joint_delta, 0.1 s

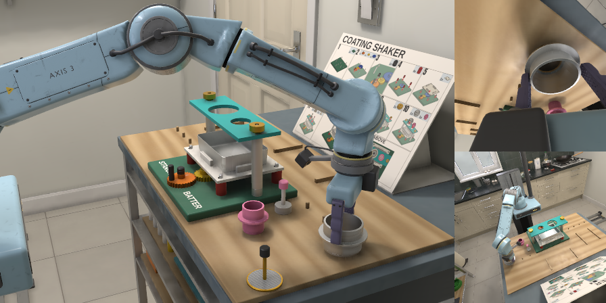R joints 12 66 -21 53 1 76 -2, 704 -242 917, 0 0 -100, -76 -64 0, 72. Torso joints 579. Camera 201 -891 1367, 36 85 -38, 92 -40 -2

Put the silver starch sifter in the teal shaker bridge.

R500500500500500500500460
